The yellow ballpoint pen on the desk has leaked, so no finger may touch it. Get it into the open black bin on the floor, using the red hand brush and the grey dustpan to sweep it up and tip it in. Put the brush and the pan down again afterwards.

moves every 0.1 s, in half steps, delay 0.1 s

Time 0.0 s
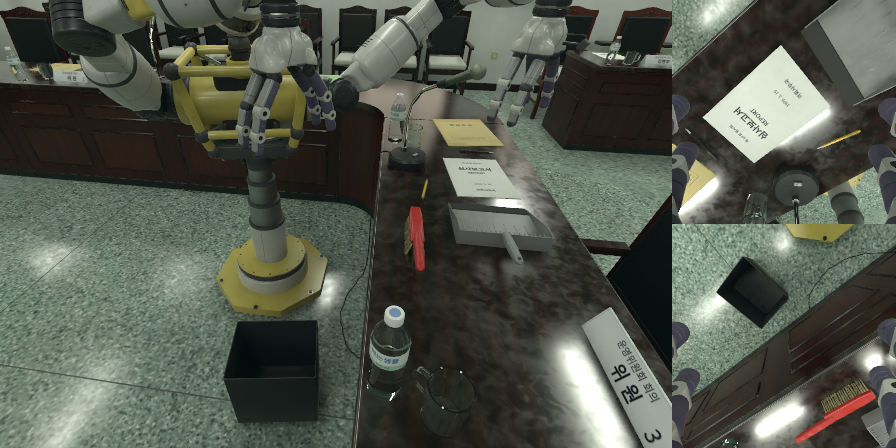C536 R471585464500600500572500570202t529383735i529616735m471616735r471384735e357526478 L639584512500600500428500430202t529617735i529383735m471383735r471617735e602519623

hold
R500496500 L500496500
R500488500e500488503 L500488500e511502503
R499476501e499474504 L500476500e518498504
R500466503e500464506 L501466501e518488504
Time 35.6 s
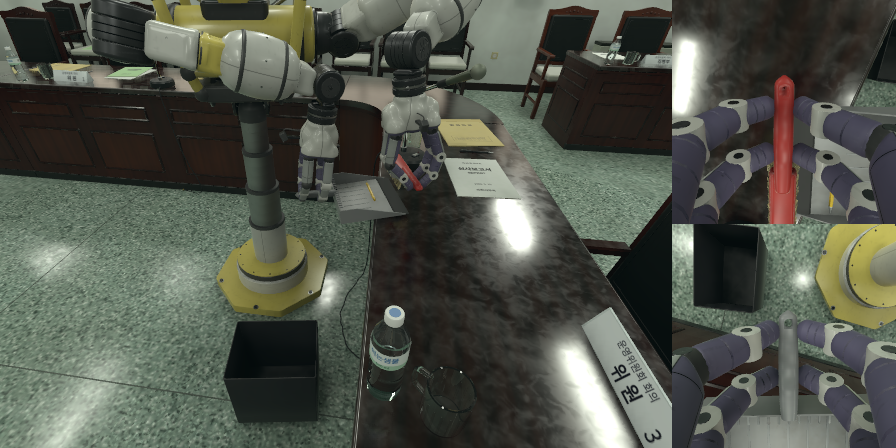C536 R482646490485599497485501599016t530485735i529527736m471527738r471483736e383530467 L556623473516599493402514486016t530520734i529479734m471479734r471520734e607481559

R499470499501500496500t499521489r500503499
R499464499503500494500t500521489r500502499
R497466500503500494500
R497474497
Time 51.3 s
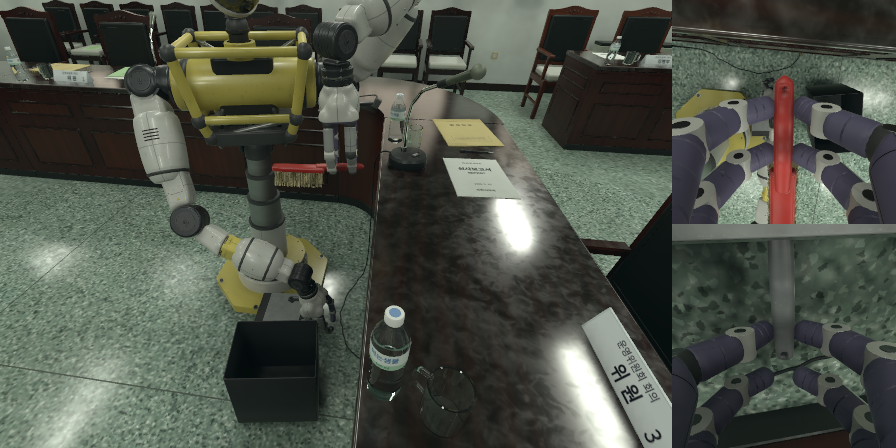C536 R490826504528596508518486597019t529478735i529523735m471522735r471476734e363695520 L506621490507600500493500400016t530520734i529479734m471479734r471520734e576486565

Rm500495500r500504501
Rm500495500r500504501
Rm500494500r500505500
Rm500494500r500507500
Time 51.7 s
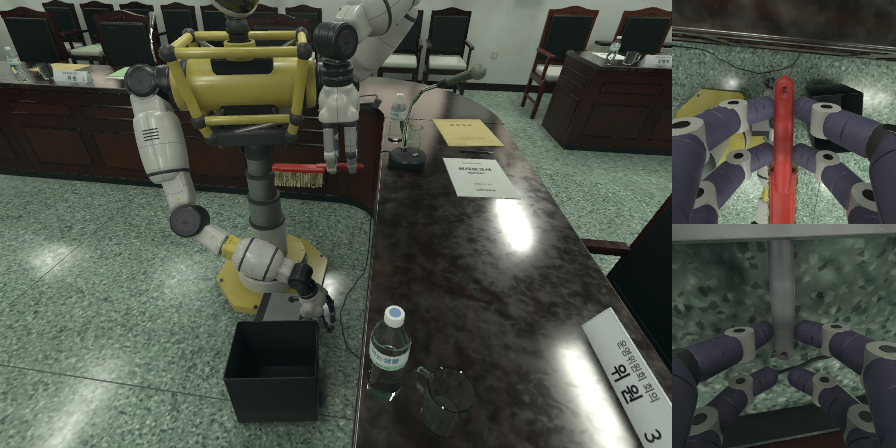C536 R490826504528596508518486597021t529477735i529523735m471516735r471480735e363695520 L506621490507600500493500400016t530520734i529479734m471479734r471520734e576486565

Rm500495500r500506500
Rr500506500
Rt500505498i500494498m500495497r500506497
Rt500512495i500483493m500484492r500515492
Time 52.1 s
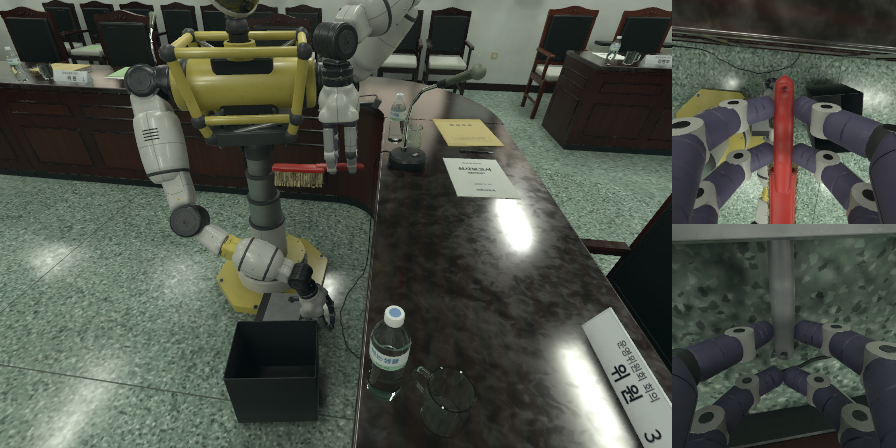C536 R490826504528596508518486597021t529477735i529523735m471510735r471486735e363695520 L506621490507600500493500400016t530520734i529479734m471479734r471520734e576486565

Rt500518492i500474489m500475487r500524487
Rt500519492i500472488m500473486r500526486
Rr500526487
hold
Rm500474487
hold
R500496500
R500492500
R500482500
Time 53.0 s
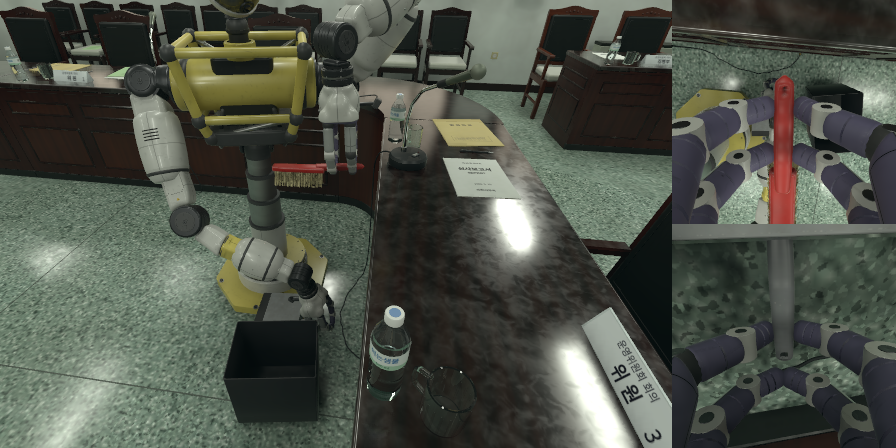C536 R491826504528596508518486597016t529479734i529521734m471508733r471489733e363695520 L506621490507600500493500400016t530520734i529479734m471479734r471520734e576486565

R499472501500500503500
R497460500
R496444501501498504500
R493432501e480486466
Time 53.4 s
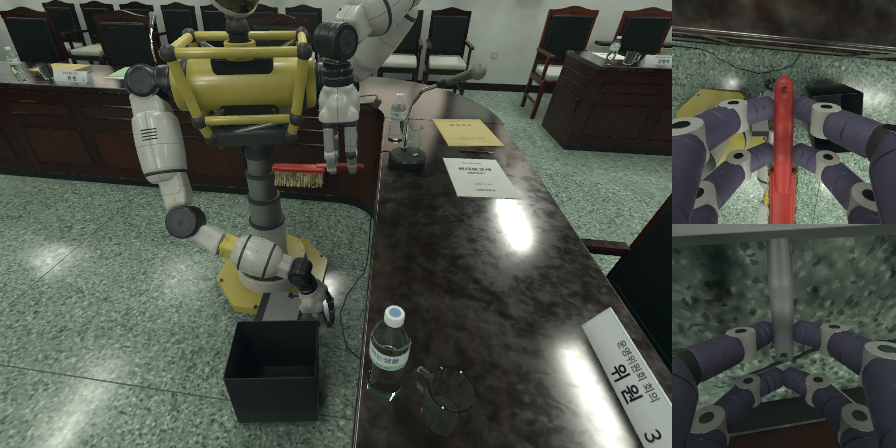C536 R490820504528596508518487597016t529479734i529521734m471508733r471489733e360695517 L506621490507600500493500400016t530520734i529479734m471479734r471520734e576486565

R490424502503498506500
R483418503503498506500
R477416503504498507500
R472418503504498507500
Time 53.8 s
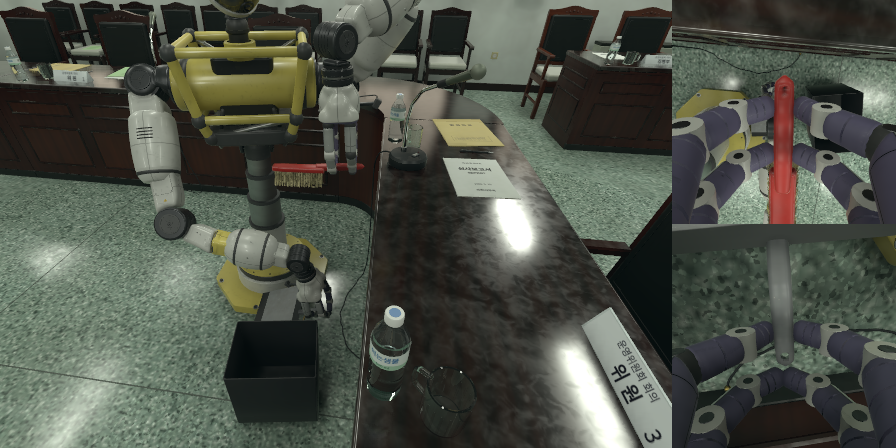C536 R487802504525597508518488598016t529479734i529521734m471508733r471489733e353692511 L506621490507600500493500400016t530520734i529479734m471479734r471520734e576486565

R467420502504498507500
R463424500504496507500
R458426498501496507500
R455432495500498508500
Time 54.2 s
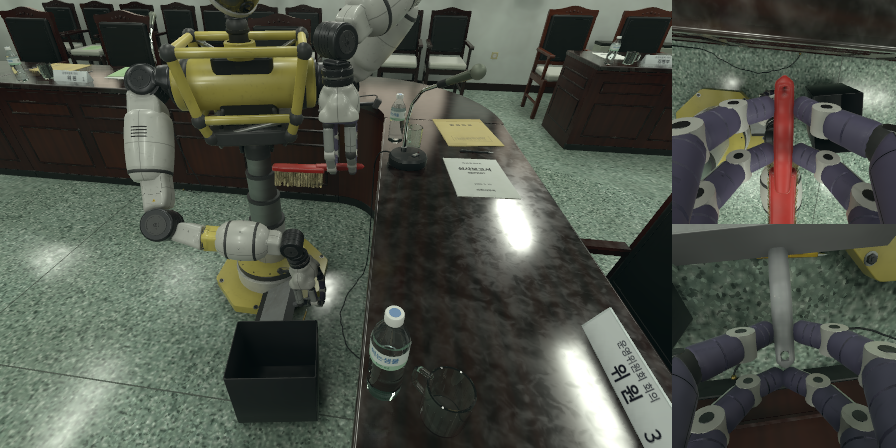C536 R479785505522597508517488598016t529479734i529521734m471508733r471489733e344689504 L506621490507600500493500400016t530520734i529479734m471479734r471520734e576486565

R450434491500498508500
R445436488500498508500
R440440487500498508500
R439444482497498509500
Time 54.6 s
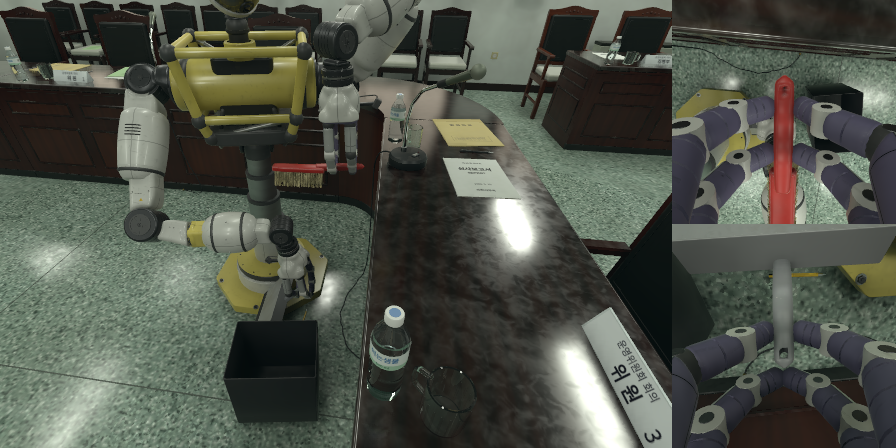C536 R467770503519598506517491598016t529479734i529521734m471508733r471489733e335686499 L506621490507600500493500400016t530520734i529479734m471479734r471520734e576486565

R435448481497498509500
R433454482497498509500e459472471
R429454481497498509500
R426458481497496509500
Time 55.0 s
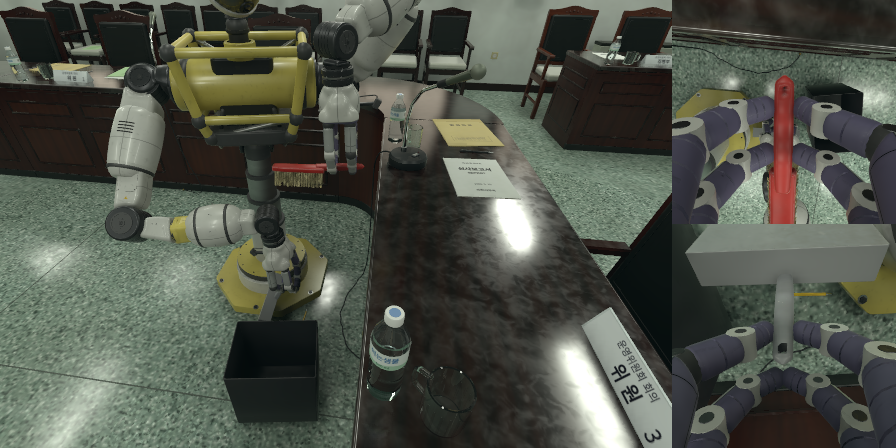C536 R453759499515599502516496599016t529479734i529521734m471508733r471489733e323681493 L506621490507600500493500400016t530520734i529479734m471479734r471520734e576486565

R423462481499498510500
R423468484499498510500
R423472487499498510500
R428476491
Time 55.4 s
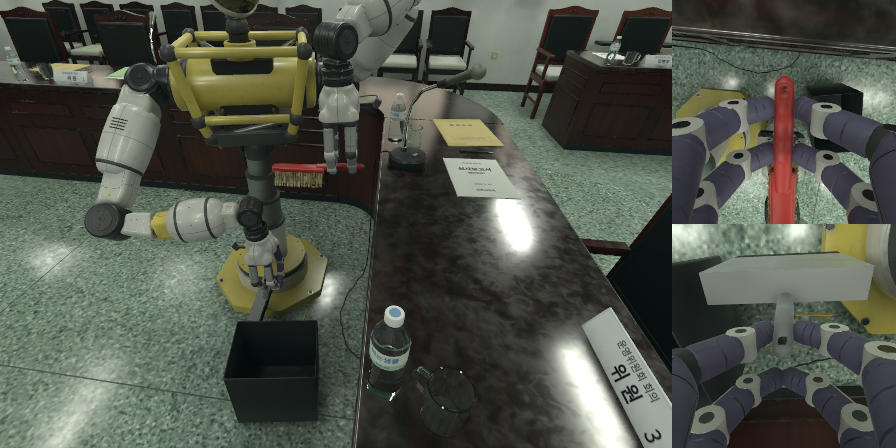C536 R436751495512599499515499599016t529479734i529521734m471508733r471489733e310676490 L506621490507600500493500400016t530520734i529479734m471479734r471520734e576486565

R433482494500498508500
R438486495
R442488499501500507500
R446490501501500507500e465482496
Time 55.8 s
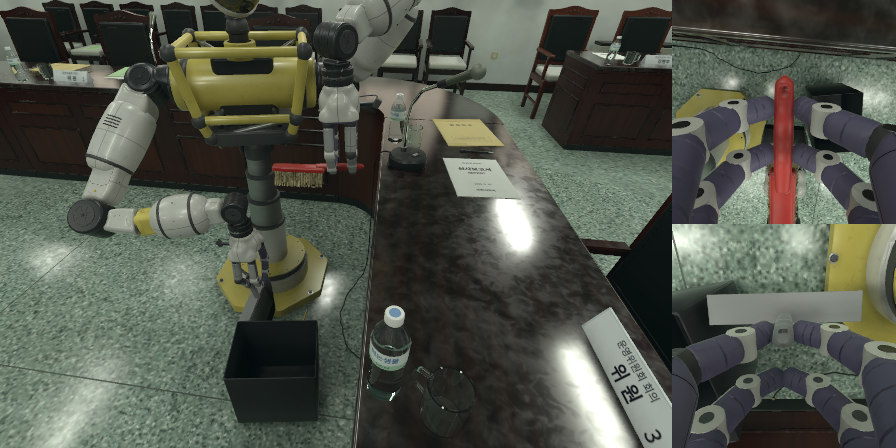C536 R422748494509600498514501599016t529479734i529521734m471508733r471489733e298672490 L506621490507600500493500400016t530520734i529479734m471479734r471520734e576486565

R455492501e470482496
R466494500
R476496502
R487498502
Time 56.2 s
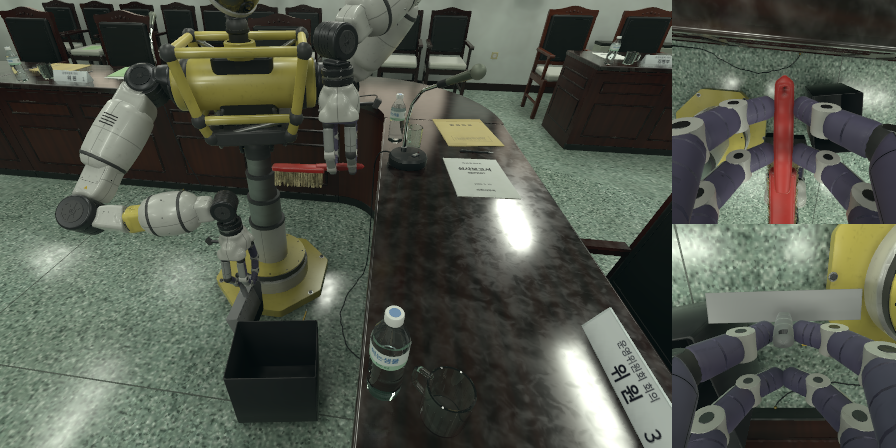C536 R413746494507600498514501599016t529479734i529521734m471508733r471489733e290669491 L506621490507600500493500400016t530520734i529479734m471479734r471520734e576486565

R494498500501500504500
hold
hold
hold
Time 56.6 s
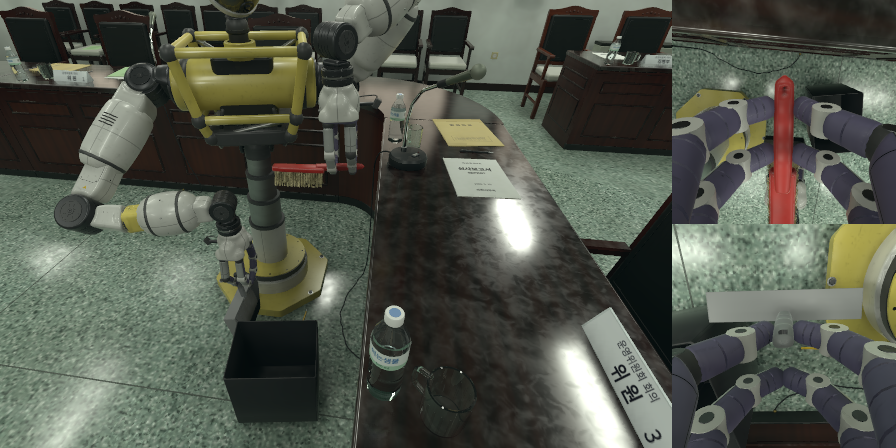C536 R411746494505600499514500599016t529479734i529521734m471508733r471489733e289669491 L506621490507600500493500400016t530520734i529479734m471479734r471520734e576485565

R497504497500498500500
R494514492500498497500
R487526485500498494500
R483536480499498493500
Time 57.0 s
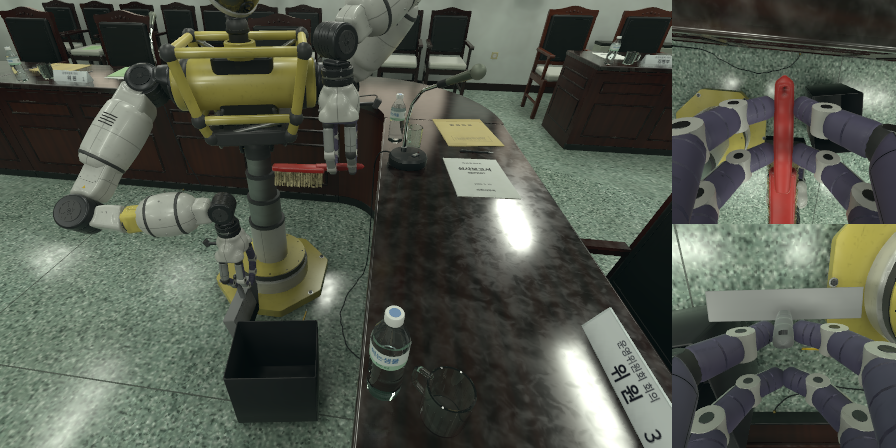C536 R411748493507600499513500599016t529479734i529521734m471508733r471489733e288669491 L506621490507600500493500400016t530520734i529479734m471479734r471520734e576485565

R479540479498498490500
R476542485500498489500i500475490
R467544493500500489500
R462532499498500487500
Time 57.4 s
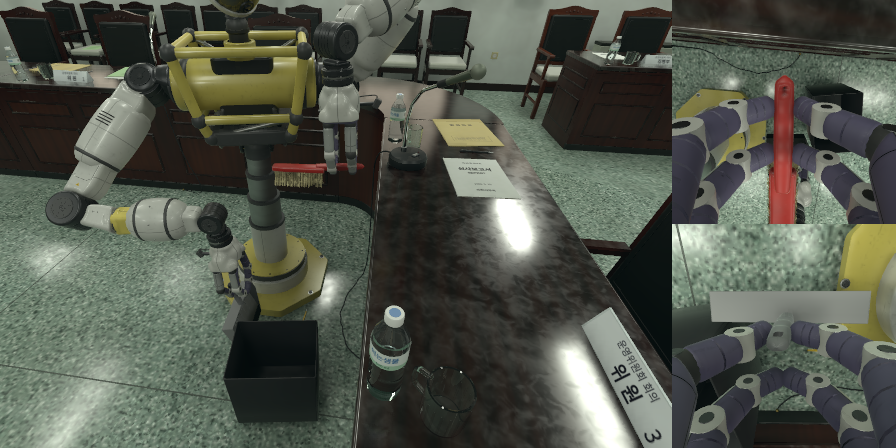C536 R407754488511599499511500599015t529477734i529518732m471508733r471489733e280668495 L506621490507600500493500400016t530520734i529479734m471479734r471520734e576486565

R458518506498500487500
R453516510500500489500e427482538
R449514512500502489500e425478539
R446512512500502489500e424476543
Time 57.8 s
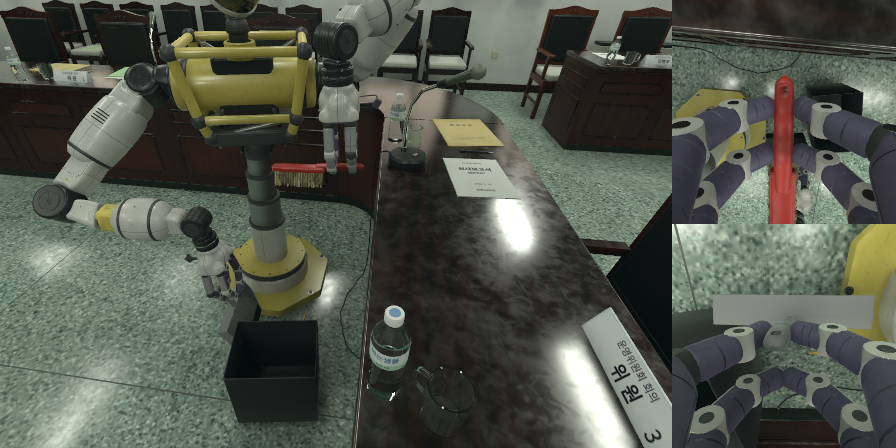C536 R397758488519598498510500599015t529477735i529518732m471508733r471489733e266665501 L506621490507600500493500400016t530520734i529479734m471479734r471520734e576486565

R438512512498502490500e421472549
R434508511498500490500e421464549
R428508508500500492500
R417512508500500492500
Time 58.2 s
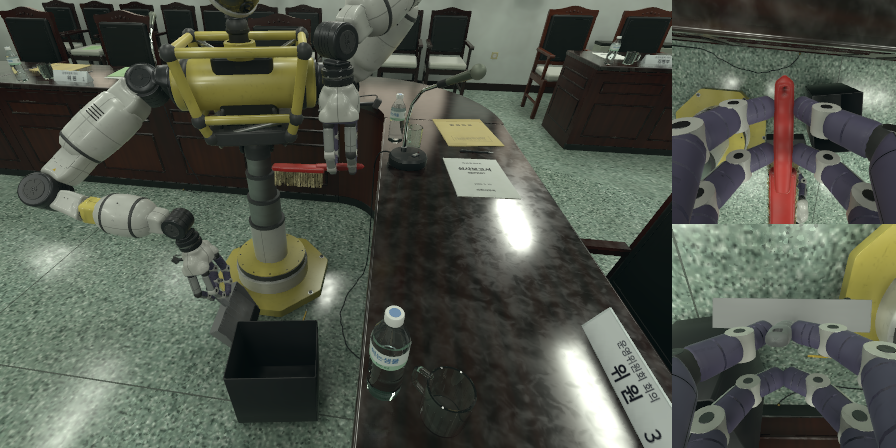C536 R384760490526597497511500599016t529478735i529519733m471508733r471489733e250659511 L506621490507600500493500400016t530520734i529479734m471479734r471520734e576486565

R411520508500500492500i500475489
R407528510500500492500e424444560
R407536510499500493500e433444557
R407542510499500493500e441448554
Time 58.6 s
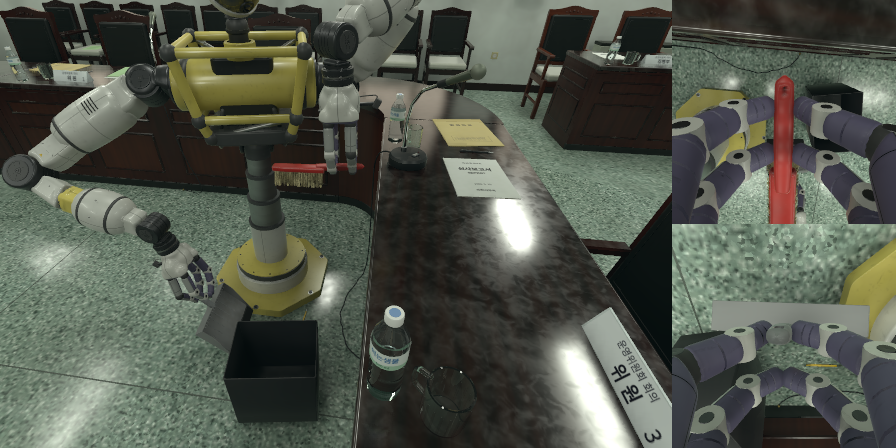C536 R368764492532595497511500599016t529478734i529519733m471508733r471489733e233648524 L506621490507600500493500400016t530520734i529479734m471479734r471520734e576486565

R412548510500500494500e454458547
R411556511500500497500e464466540
R418562509499500499500e474476533
R422566508e482484524
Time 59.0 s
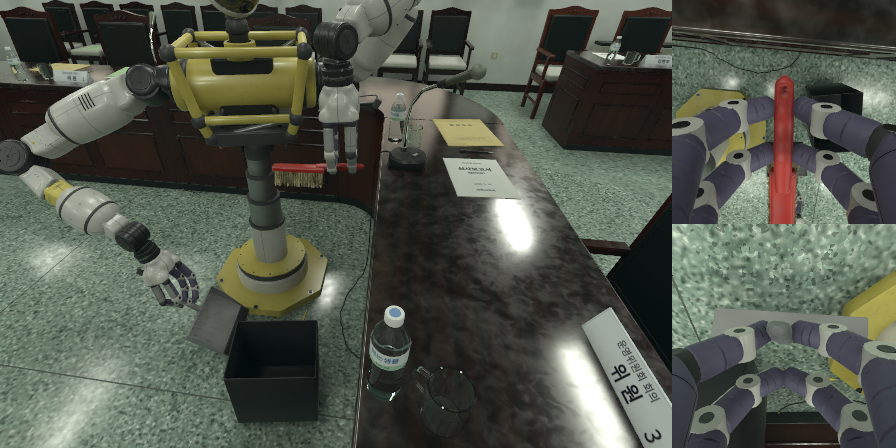C536 R347776494537593497511499599016t530478734i529519733m471508733r471489733e222639534 L506621490507600500493500400016t530520734i529479734m471479734r471520734e576486565

R428572508499500501500
R434576508
R442576505
R449578506
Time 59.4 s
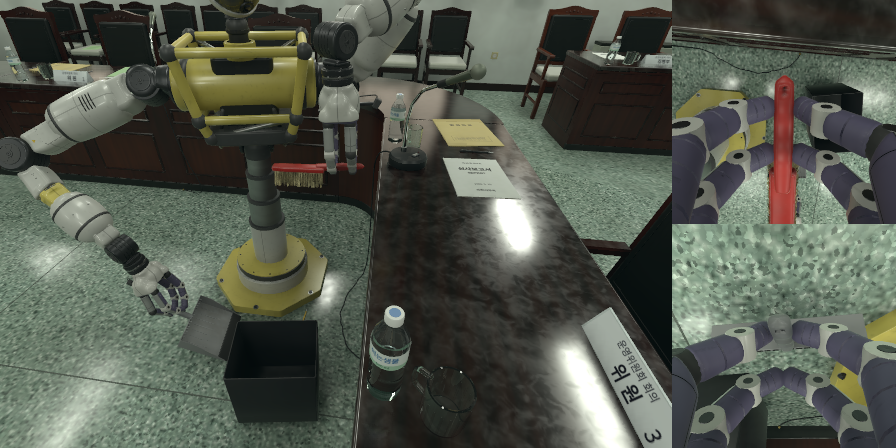C536 R332792495538592496510500599016t529478734i529519733m471508733r471489733e220637538 L506621490507600500493500400016t530520734i529479734m471479734r471520734e576486565

R458578506e514526497 L500498500501500501500
R463572503e515526493
R470562502e516526496
R477558503e517528497
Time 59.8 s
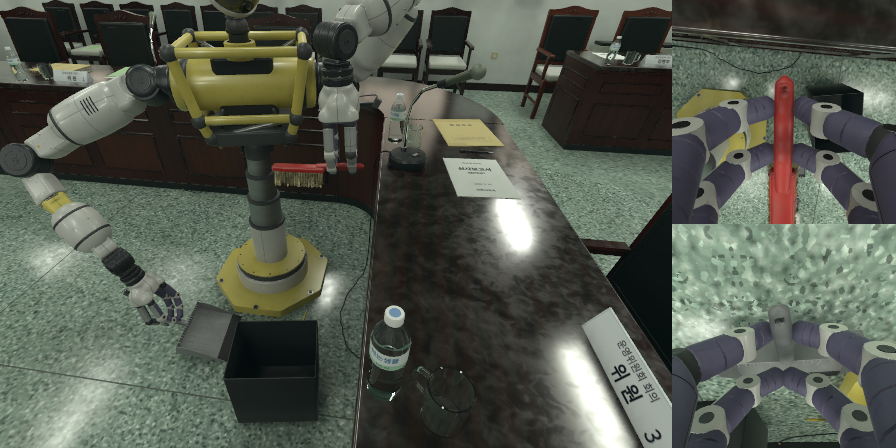C536 R324809496538592496511500599016t529478734i529519733m471508733r471489733e222642538 L506621490507600500493501400016t530520734i529479734m471479734r471520734e576486565

R483550503e516526496
R486544503
R490534502
R492528500i500473488
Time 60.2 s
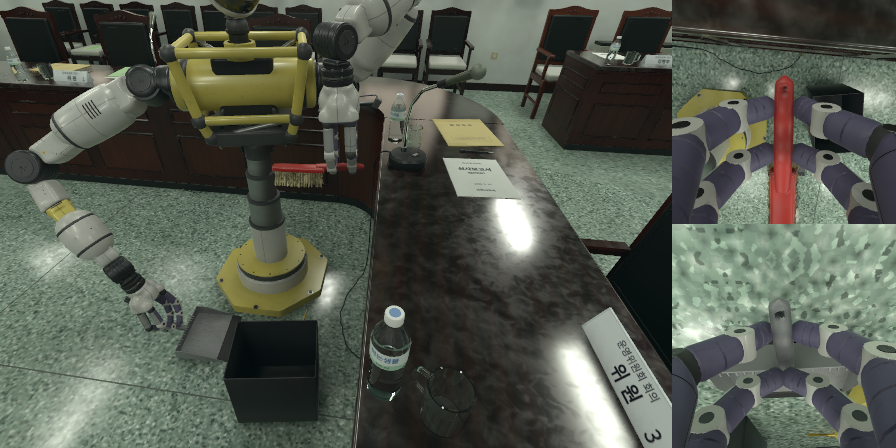C536 R320820497538592496511500599016t529478734i529519733m471508733r471489733e226648536 L506621490507600500493501400016t530520734i529479734m471479734r471520734e576486565

R494520500
R497512500
R497506500
hold
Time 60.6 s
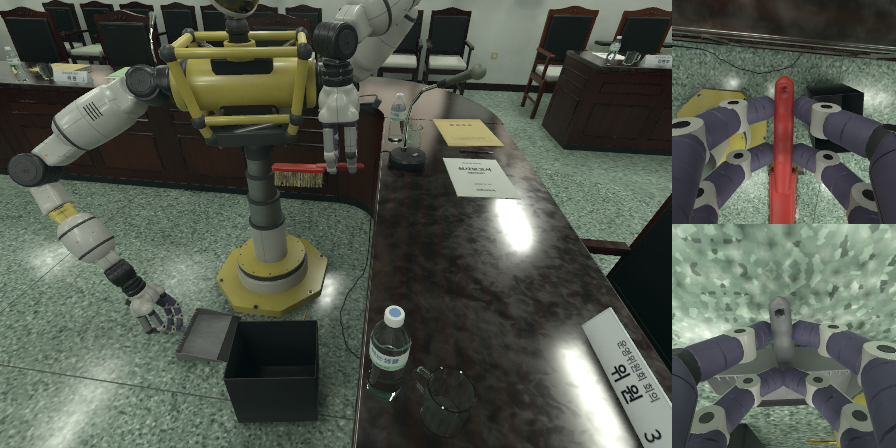C536 R319824497537593496511500599015t529478734i529519733m471508733r471489733e228650536 L506621490507600500493501400016t530520734i529479734m471479734r471520734e576486565

hold
R499498499
R499500499500500500500t500515495i500480492m500480491r500519491
Rt500505498i500493497m500493497r500507497
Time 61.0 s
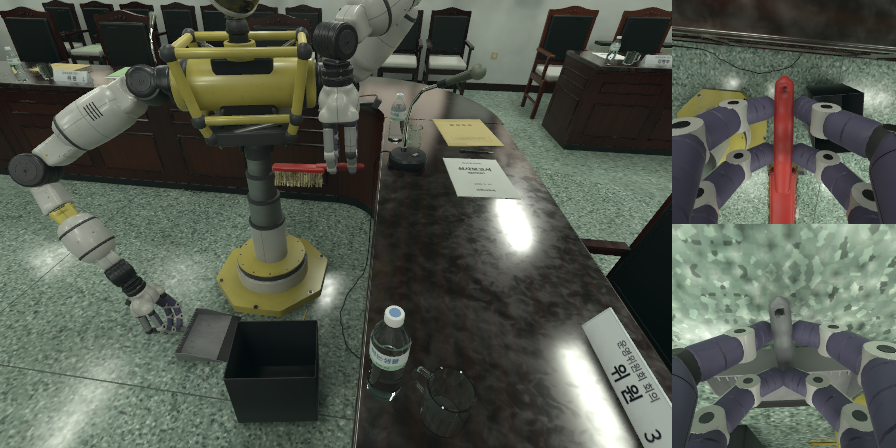C536 R319824497537593496511500599015t529478734i529519733m471508733r471489733e228650536 L506621490507600500493501400016t530520734i529479734m471479734r471520734e576486565

Rt500499500i500501500m500501500r500499500
Rt500497500i500503500m500503500r500497500
Rt500495500i500504500m500505500r500496500
Rt500483499i500517500m500521500r500479500
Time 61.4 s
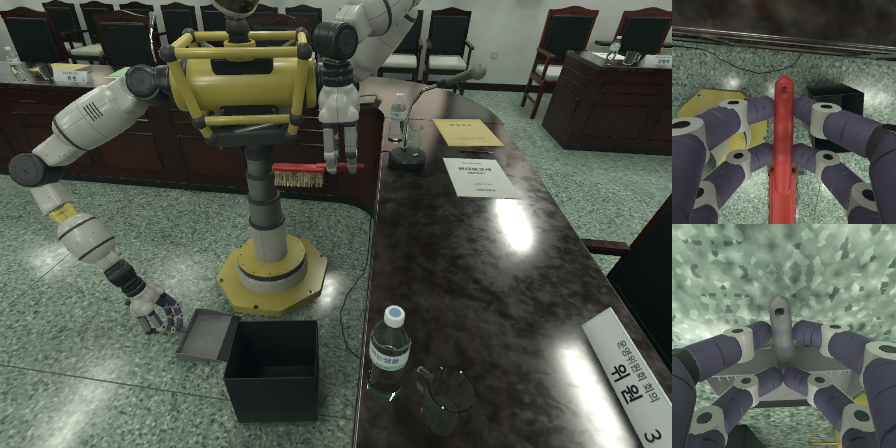C536 R319824497537593496511500599021t529475735i529522734m471511734r471486734e228650536 L506621490507600500493501400016t530520734i529479734m471479734r471520734e576486565

R500500500t500479500i500523501m500531501r500471501
Rt500487500i500517501m500526501
Rm500515500
hold
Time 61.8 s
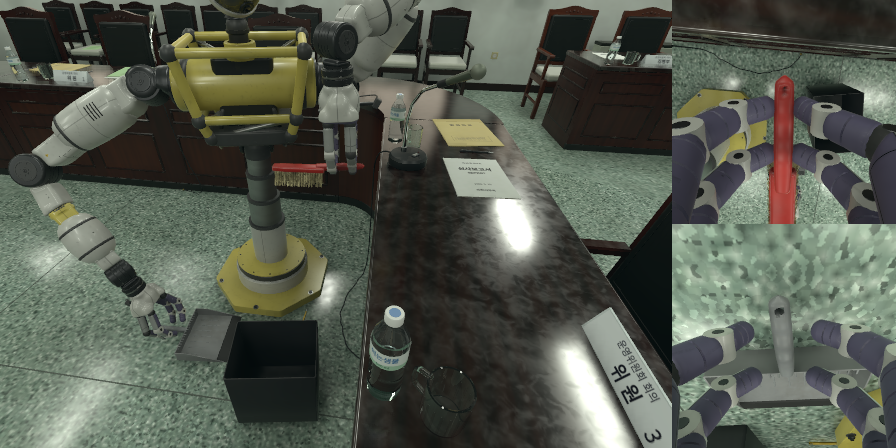C536 R319824497537593496511500599062t529456735i529543735m471540735r471459735e228650536 L506621490507600500493501400016t530520734i529479734m471479734r471520734e576486565

Rm500502500
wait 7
R497490500
R492478500
R486458500
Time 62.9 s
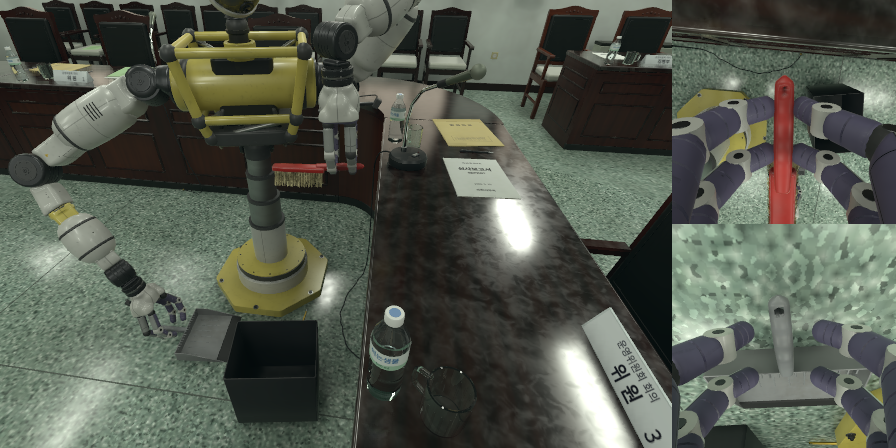C536 R319823497537593496511500599062t529456735i529544735m471544735r471457735e227650536 L506621490507600500493501400016t530520734i529479734m471479734r471520734e576486565

R487444502
R493426496501500501500
R507416490500500503500e473448505 Li501527488m501527489r501473488
R525408483501498504500
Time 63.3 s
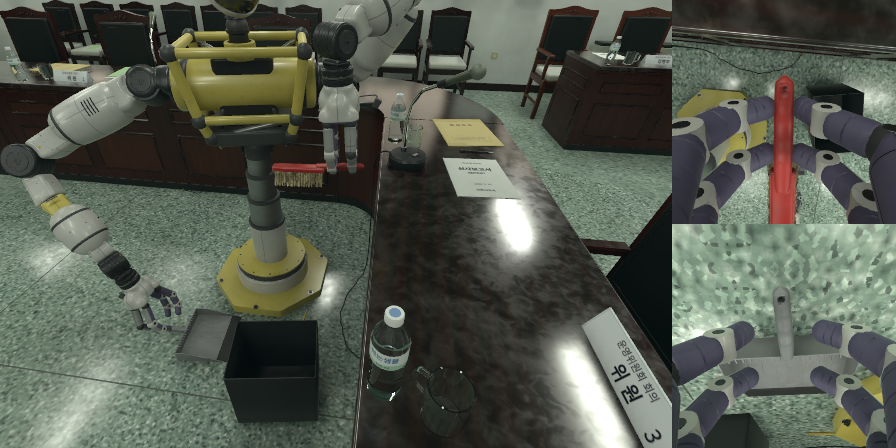C536 R316811497536593495511501599062t529456735i529544735m471544735r471457735e221642539 L506621490507600500493501400016t530520734i529479734m471479734r471520734e576486565

R541406478503498506500
R552406475503498508500
R558402472503498508500
R556402471503498508500e505486472
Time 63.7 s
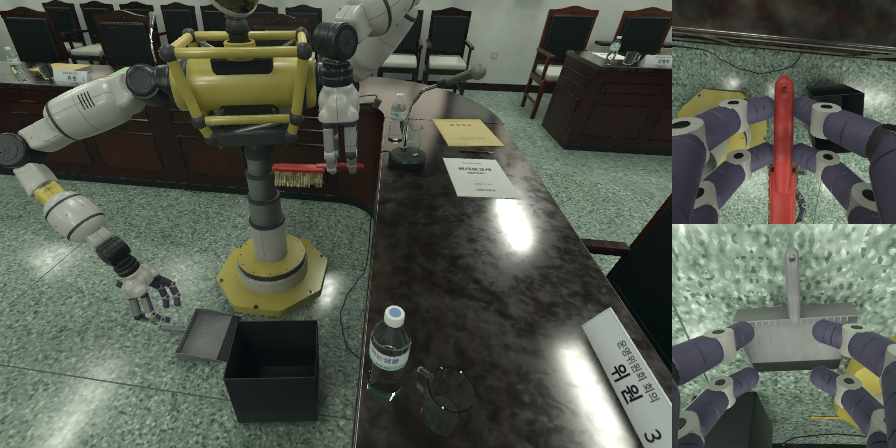C536 R323791492531595495511501599062t529456735i529544735m471544735r471457735e218634539 L506621490507600501493501400016t530520734i529479734m471479734r471520734e575486564

R555404472503498508500e508486466
R553406471501498507500e512492464
R556404471503498506500e515496462
R555404472504498507500e521500456
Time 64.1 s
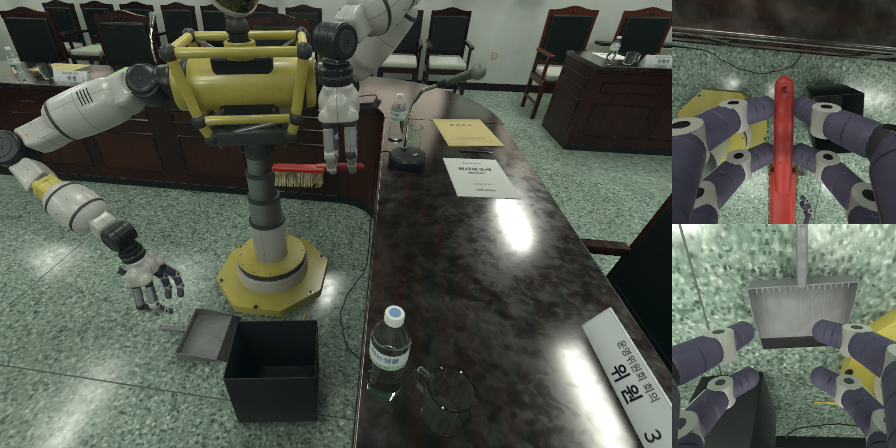C536 R333772487525597496510502599062t529456735i529544735m471544735r471457735e219631533 L506621490508600501493501400016t530520734i529479734m471479734r471520734e575485564

R556402471503498508500e525502449
R556402471503498508500e530502443
R555406472503498508500e536504437
R555404470503498508500e540502433
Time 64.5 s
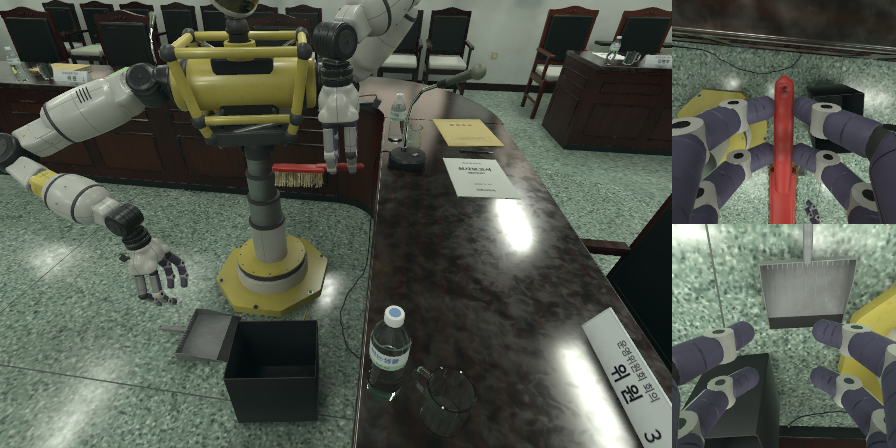C536 R345749480519598497509501600062t529456735i529544735m471544735r471457735e224631523 L506621490508600501493501400016t530520734i529479734m471479734r471520734e575485564

R555404472503498508500e546502430
R555404472502498510500e551498424
R556404474502498510500e558496420
R556402474503498508500e563490419 L500500500499500504500
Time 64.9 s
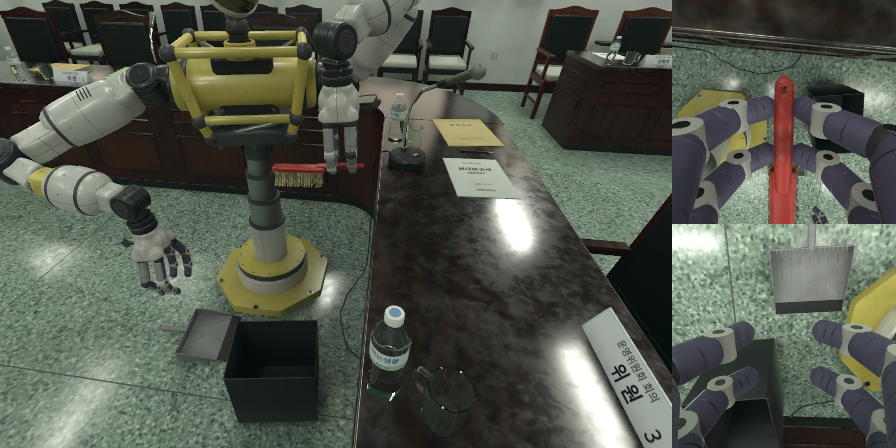C536 R356728474513599498509501600062t529456735i529544735m471544735r471457735e233630509 L506621490508600501493501400016t530520734i529479734m471479734r471520734e575485564

R555406478503498508500
R558404484503498508500
R558404492
R559402502501498504500
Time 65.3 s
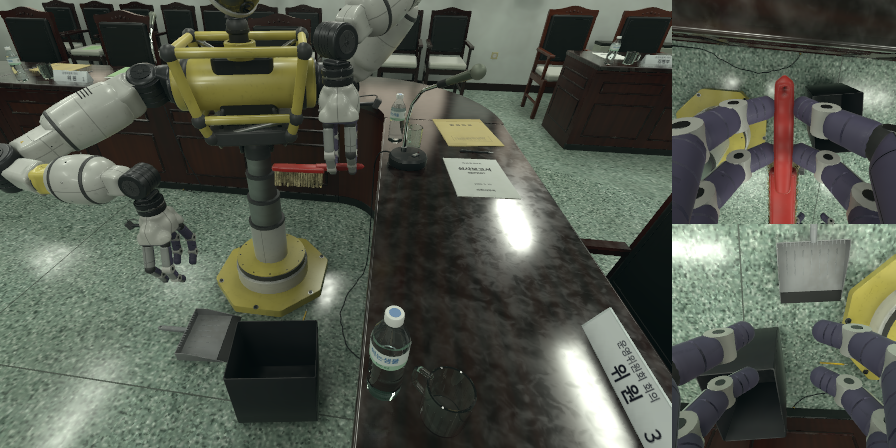C536 R367707470507600498508501600062t529456735i529544735m471544735r471457735e245628493 L506621490507600500493501400016t530520734i529479734m471479734r471520734e576486565

R560402511e564468434
R558406518
R560404519
R560406519
